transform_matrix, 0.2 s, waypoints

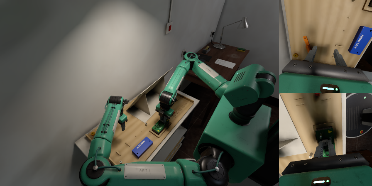R 414 -37 78, 1 0 -100, -100 4 -1, 17. L 587 211 127, 1 0 -100, -100 5 -1, 57. Camera 137 567 882, 47 -59 -65, -79 -62 -1
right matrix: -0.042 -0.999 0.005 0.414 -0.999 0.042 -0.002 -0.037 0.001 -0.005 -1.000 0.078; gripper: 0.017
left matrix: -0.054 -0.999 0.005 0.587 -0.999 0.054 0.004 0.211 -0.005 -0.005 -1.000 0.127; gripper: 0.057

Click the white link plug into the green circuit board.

right matrix: -0.042 -0.999 0.010 0.418 -0.999 0.042 0.003 -0.037 -0.004 -0.010 -1.000 0.075; gripper: 0.000
left matrix: -0.069 -0.998 0.004 0.587 -0.998 0.069 0.004 0.212 -0.005 -0.004 -1.000 0.126
